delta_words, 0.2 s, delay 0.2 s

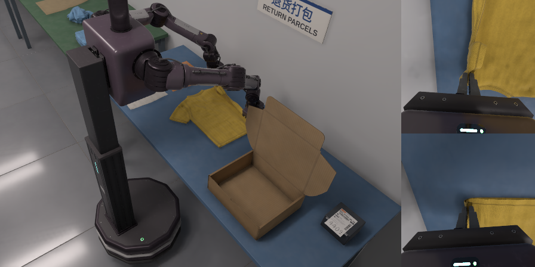R 325 1199 1326, 17 98 13, -77 21 -60, 4. L 135 1134 1582, 23 96 19, -76 30 -58, 4. Base. Camera 2042, 2 70 71, 100 -4 0

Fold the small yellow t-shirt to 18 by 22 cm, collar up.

R left 7 down 2 near 4 tipnear 1 tipleft 1 open 2 L left 29 down 13 near 26 tipnear 2 tipleft 3 close 4 B500500500
